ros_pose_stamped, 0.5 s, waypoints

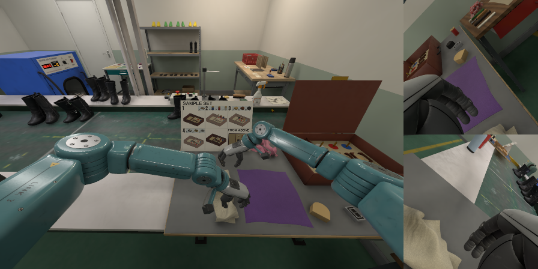R 551 -132 87, 1 0 -100, 15 99 1, 41, tips 15 19 124, 21 75 125, 4 75 125. L 366 -114 87, 0 -1 -100, -11 99 -1, 39, tips 15 -20 124, 22 -74 125, 4 -74 125. Base. Head 0 37. Camera 132 0 580, 80 0 -60, 0 -100 0
right_pose: {position: {x: 0.5509, y: -0.1315, z: 0.0870}, orientation: {x: 0.074, y: 0.997, z: 0.003, w: 0.002}}
right_gripper: {position: 0.0409}
right_thumb: {thumb_x: 0.0151, thumb_y: 0.0189, thumb_z: 0.1243}
right_index: {index_x: 0.0207, index_y: 0.0749, index_z: 0.1252}
right_middle: {middle_x: 0.0038, middle_y: 0.0747, middle_z: 0.1250}
left_pose: {position: {x: 0.3657, y: -0.1137, z: 0.0872}, orientation: {x: -0.053, y: 0.999, z: -0.003, w: 0.001}}
left_gripper: {position: 0.0394}
left_thumb: {thumb_x: 0.0151, thumb_y: -0.0198, thumb_z: 0.1243}
left_index: {index_x: 0.0215, index_y: -0.0744, index_z: 0.1254}
left_middle: {middle_x: 0.0036, middle_y: -0.0740, middle_z: 0.1253}
base: {forward: 0.0000, left: 0.0000, turn_left: 0.000}
head: {pan: 0.002, tilt: 0.649}

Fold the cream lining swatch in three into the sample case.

right_pose: {position: {x: 0.5374, y: -0.1095, z: 0.0855}, orientation: {x: 0.133, y: 0.991, z: -0.003, w: 0.003}}
right_gripper: {position: 0.0327}
right_thumb: {thumb_x: 0.0152, thumb_y: 0.0245, thumb_z: 0.1239}
right_index: {index_x: 0.0207, index_y: 0.0710, index_z: 0.1252}
right_middle: {middle_x: 0.0044, middle_y: 0.0727, middle_z: 0.1248}
left_pose: {position: {x: 0.3606, y: -0.1004, z: 0.0860}, orientation: {x: -0.154, y: 0.988, z: -0.002, w: 0.001}}
left_gripper: {position: 0.0377}
left_thumb: {thumb_x: 0.0156, thumb_y: -0.0201, thumb_z: 0.1243}
left_index: {index_x: 0.0215, index_y: -0.0734, index_z: 0.1254}
left_middle: {middle_x: 0.0037, middle_y: -0.0732, middle_z: 0.1252}
base: {forward: 0.0000, left: -0.0001, turn_left: 0.000}
head: {pan: 0.003, tilt: 0.648}
